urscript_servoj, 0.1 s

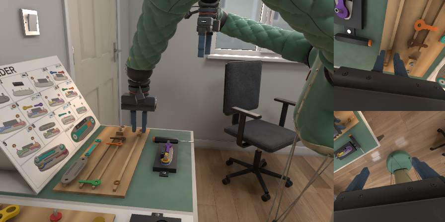R joints 105 22 -79 118 -71 97 -81, 537 84 1114, 0 0 -100, 0 -100 0, 110. L joints -51 135 34 115 106 -57 -23, 698 301 862, 0 0 -100, 97 26 0, 23. Torso joints 564. Base. Camera 359 993 1190, 31 -89 -32, -94 -34 4
servoj([1.8278, 0.3845, -1.3853, 2.0651, -1.2320, 1.7003, -1.4166]) # right
rq_move(0) # right
servoj([-0.8857, 2.3600, 0.5902, 2.0082, 1.8532, -0.9863, -0.4036]) # left
rq_move(202) # left
set_torso([0.564])
set_base([0.000, 0.000, 0.0000])

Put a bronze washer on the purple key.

servoj([-0.8964, 2.3624, 0.5860, 2.0069, 1.8437, -0.9755, -0.3989]) # left
set_base([0.000, 0.000, -0.0002])
